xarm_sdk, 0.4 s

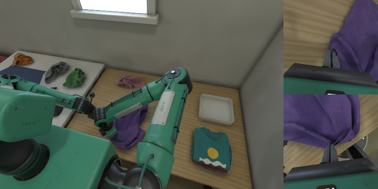R 323 15 81, 4 -1 -100, -53 -85 -1, 2. L 446 148 38, 30 -21 -93, -6 -98 20, 3. Base. Camera 35 -288 871, 60 22 -77, 28 -96 -5
right.set_servo_cartesian([323.3, 15.4, 81.1, -179.2, -2.0, -32.3])
right.set_gripper_position(14)
left.set_servo_cartesian([445.5, 147.8, 37.9, 168.1, -18.1, -0.1])
left.set_gripper_position(25)
base.move(0.0, 0.0, 0.0)

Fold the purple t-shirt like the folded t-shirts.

right.set_servo_cartesian([313.7, 25.3, 100.9, -178.6, -2.6, -30.1])
right.set_gripper_position(0)
left.set_servo_cartesian([445.5, 147.9, 37.9, 168.1, -18.1, -0.1])
left.set_gripper_position(0)
